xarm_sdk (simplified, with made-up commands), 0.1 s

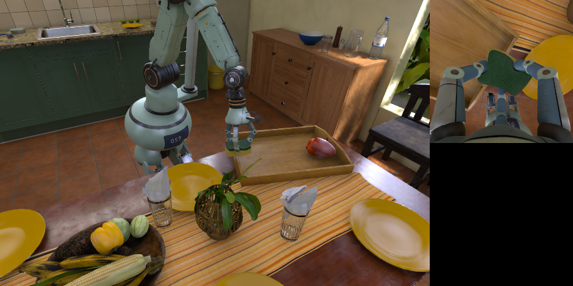R 409 28 895, 22 -9 -97, -51 -86 -3, 51, tips 0 -33 147, 29 17 147, -29 17 147. Camera 920 -599 1470, -59 57 -58, 69 72 0
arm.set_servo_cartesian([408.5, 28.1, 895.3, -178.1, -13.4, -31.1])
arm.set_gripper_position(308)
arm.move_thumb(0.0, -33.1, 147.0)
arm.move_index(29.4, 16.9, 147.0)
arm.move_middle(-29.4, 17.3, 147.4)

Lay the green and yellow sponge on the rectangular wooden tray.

arm.set_servo_cartesian([427.2, 73.1, 880.3, -178.5, -12.0, -28.5])
arm.set_gripper_position(225)
arm.move_thumb(0.0, -29.4, 145.8)
arm.move_index(25.2, 14.5, 145.5)
arm.move_middle(-24.7, 13.7, 145.9)
